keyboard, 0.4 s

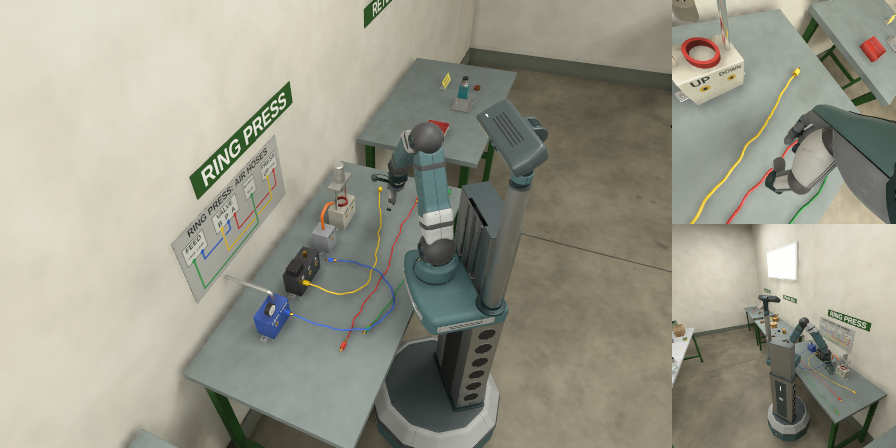R 120 1346 1454, -17 89 -41, 15 44 89, 15, tips 17 26 106, 17 68 108, 7 44 75. Base. Camera 1473, -5 70 72, 100 7 0

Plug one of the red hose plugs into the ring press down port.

B -46 -1 3.8
